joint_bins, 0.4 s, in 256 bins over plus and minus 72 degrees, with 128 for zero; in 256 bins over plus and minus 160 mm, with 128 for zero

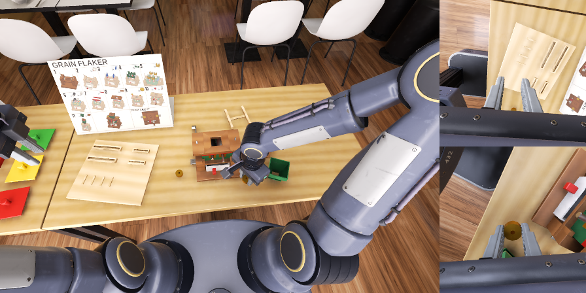R joints 4 27 28 134 -50 42 -58, 302 -126 109, 0 -1 -100, 84 55 0, 26. L joints 26 0 2 98 -18 75 -108, 341 421 297, 0 -1 -100, 100 5 0, 26. Torso joints 493. Base. Camera 40 -7 733, 53 -6 -84, -11 -99 0

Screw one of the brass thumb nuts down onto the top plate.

134 131 138 101 140 151 85 0 128 128 128 128 128 128 128 60 128 128 128 128
